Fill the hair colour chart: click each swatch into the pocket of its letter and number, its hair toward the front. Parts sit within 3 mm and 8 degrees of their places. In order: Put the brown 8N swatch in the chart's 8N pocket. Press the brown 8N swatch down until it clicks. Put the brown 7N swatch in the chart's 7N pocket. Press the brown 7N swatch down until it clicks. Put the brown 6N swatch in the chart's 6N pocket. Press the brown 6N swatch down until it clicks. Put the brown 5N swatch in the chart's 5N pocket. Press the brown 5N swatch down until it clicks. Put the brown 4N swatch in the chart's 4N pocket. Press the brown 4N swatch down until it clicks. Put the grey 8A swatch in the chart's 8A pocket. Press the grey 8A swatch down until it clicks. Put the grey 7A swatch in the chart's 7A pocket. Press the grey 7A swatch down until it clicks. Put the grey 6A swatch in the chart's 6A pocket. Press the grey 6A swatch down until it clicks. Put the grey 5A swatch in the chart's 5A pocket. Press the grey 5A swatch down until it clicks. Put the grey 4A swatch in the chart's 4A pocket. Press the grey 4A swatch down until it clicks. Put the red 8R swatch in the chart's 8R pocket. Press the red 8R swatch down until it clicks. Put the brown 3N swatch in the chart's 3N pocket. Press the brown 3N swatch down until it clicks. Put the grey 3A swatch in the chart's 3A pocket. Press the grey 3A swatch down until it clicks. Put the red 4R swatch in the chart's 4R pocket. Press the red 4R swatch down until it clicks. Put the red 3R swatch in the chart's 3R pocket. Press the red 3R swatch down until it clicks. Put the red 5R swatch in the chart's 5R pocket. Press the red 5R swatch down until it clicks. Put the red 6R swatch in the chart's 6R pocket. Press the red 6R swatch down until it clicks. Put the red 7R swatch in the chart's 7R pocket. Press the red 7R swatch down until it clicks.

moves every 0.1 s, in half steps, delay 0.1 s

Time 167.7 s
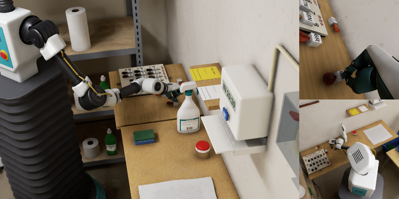C536 R521813677536593505556474579000t510542622i521546624m507544568r490541561l478539555e427758610

R487490511
R493478505
R499478503
R498488501
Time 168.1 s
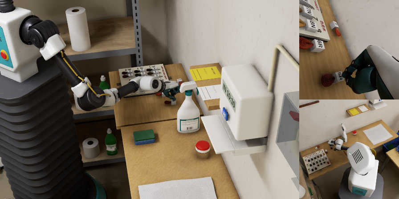C536 R519811678536593504556475579000t510542622i521547624m507544568r490541561l478539555e426758609

hold
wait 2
R498488501498498501500t503497500i501504501
R496480501498494501500t502488501i500513503m500500503r500500502l501500502
R497482503497484503500t502479502i499524504m500500505r500499504l501500504
